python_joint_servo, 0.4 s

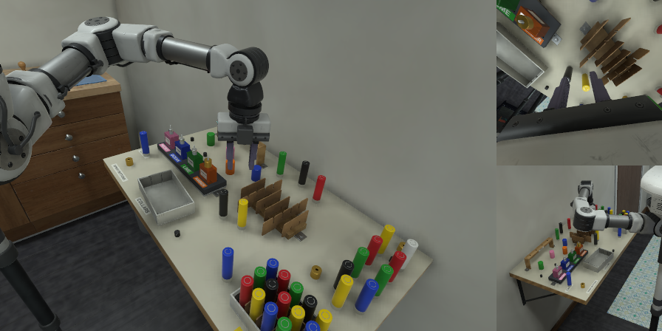R joints -61 102 85 115 77 90 55, 675 16 149, -1 0 -100, 94 -33 -1, 39. Torso joints 649. Base. Camera 433 -481 521, 39 73 -56, 90 -43 7
arm.servo_j([-1.061, 1.784, 1.483, 2.012, 1.337, 1.566, 0.951])
arm.gripper.move(0.039)
torso.move(0.649)
base.move(0.000, 0.000, 0.000)

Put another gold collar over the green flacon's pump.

arm.servo_j([-0.796, 1.803, 1.528, 1.896, 1.338, 1.538, 0.556])
torso.move(0.651)
